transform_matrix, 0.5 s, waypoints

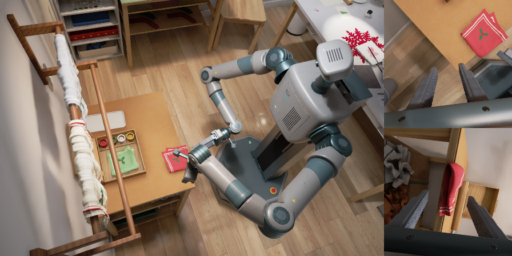R 496 -79 13, 95 16 -25, 25 4 97, 82. L 639 97 223, 7 -6 -100, -56 -83 1, 45. Base. Camera 899 432 1448, -26 -40 -88, -93 34 13
right matrix: -0.168 0.252 0.953 0.496 0.986 0.040 0.163 -0.079 0.003 0.967 -0.255 0.013; gripper: 0.082
left matrix: 0.825 -0.561 0.069 0.639 -0.557 -0.828 -0.065 0.097 0.094 0.015 -0.995 0.223; gripper: 0.045
base: 0.000 0.000 0.000

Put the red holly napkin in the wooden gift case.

right matrix: -0.124 0.186 0.975 0.528 0.992 0.028 0.121 -0.068 -0.005 0.982 -0.188 0.005
left matrix: 0.642 -0.733 0.225 0.645 -0.753 -0.658 0.005 0.143 0.145 -0.173 -0.974 0.270; gripper: 0.048
